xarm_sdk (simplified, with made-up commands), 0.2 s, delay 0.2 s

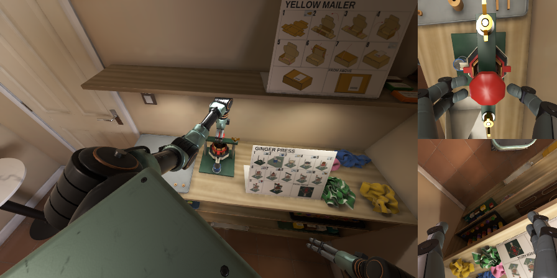R 421 -269 1035, 25 0 -97, 0 100 0, 126, tips 0 -75 146, 12 74 147, -12 74 147. L 594 386 1088, 0 0 -100, 88 47 0, 61, tips 0 40 139, 12 -38 138, -12 -38 138. Base. Head 41 48. Camera 114 53 1705, 50 44 -74, 66 -75 0
right.set_servo_cartesian([421.0, -269.4, 1035.3, 179.9, 14.6, 179.9])
right.set_gripper_position(850)
right.move_thumb(0.0, -74.9, 145.6)
right.move_index(11.5, 73.6, 146.7)
right.move_middle(-11.5, 73.6, 146.7)
left.set_servo_cartesian([594.1, 386.5, 1087.6, -179.8, -0.1, 117.8])
left.set_gripper_position(409)
left.move_thumb(0.0, 39.7, 139.2)
left.move_index(11.5, -38.3, 138.5)
left.move_middle(-11.5, -37.8, 137.9)
base.move(0.0, 0.0, 0.0)
head.move(41.4, 47.9)

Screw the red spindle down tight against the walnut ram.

right.set_servo_cartesian([420.5, -269.4, 1035.7, 180.0, 14.7, 179.9])
left.set_servo_cartesian([592.8, 386.0, 1087.4, -179.8, -0.1, 119.3])
left.set_gripper_position(402)
left.move_thumb(0.0, 38.6, 137.2)
left.move_index(11.5, -38.0, 138.3)
left.move_middle(-11.5, -38.2, 138.5)
head.move(41.3, 47.9)
